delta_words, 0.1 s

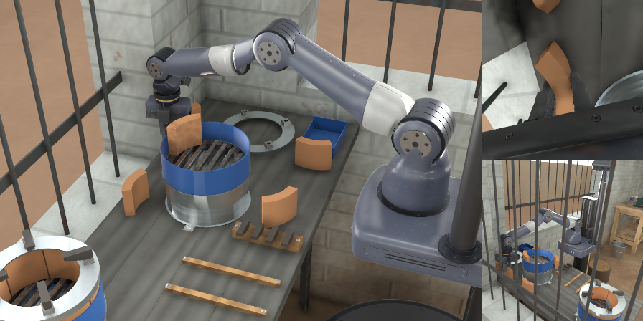R -205 1003 1536, 1 100 0, 98 -1 -21, 24. Base. Camera 1073, -1 57 82, 100 2 0

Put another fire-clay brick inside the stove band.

R up 15 away 1 close 24 B500500500
